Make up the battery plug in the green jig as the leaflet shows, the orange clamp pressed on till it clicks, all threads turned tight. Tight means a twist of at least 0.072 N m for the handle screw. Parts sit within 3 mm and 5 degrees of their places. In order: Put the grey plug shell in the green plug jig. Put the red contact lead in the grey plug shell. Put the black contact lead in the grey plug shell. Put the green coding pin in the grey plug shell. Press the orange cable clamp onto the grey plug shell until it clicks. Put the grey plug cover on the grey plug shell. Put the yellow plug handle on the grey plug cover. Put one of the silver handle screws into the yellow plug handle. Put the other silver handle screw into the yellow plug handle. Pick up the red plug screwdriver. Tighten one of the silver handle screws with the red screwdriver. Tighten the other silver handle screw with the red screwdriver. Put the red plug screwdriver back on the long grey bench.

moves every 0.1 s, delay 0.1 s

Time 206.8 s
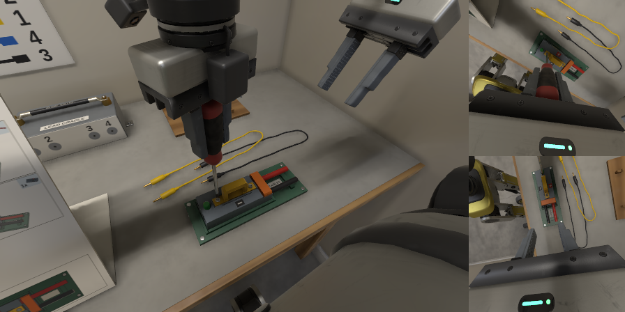C547 R538541319458588479455500589045e611533297 L492548299500600500567500574029e427499268 E470547

L501477499505505492500
L501484498509508485500
L500489498511509481500
L500492498512510481500
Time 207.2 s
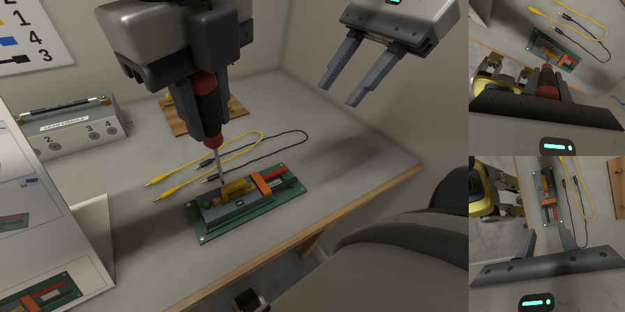C547 R538541319458588479455500589045e611533297 L492539298512599507571487569029e421498265 E470547

L501493498514511481500
R499500499 L501492498515510481500
R491497495499500502500 L501492498514509482500
R480493490498500504500 L501492498514508484500
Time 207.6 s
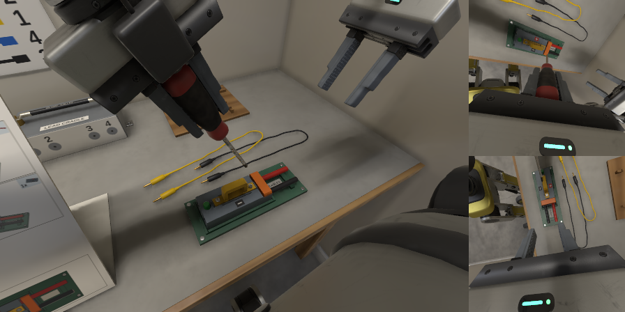C547 R538541319458588479455500589045e611533297 L492536297542588522572453551029e405508260 E470547

R469490485497500506500 L500493499512507487500
R461487481496500508500 L499495499509505490500
R455485477495500509500 L500497499505503494500
R452483476495500510500
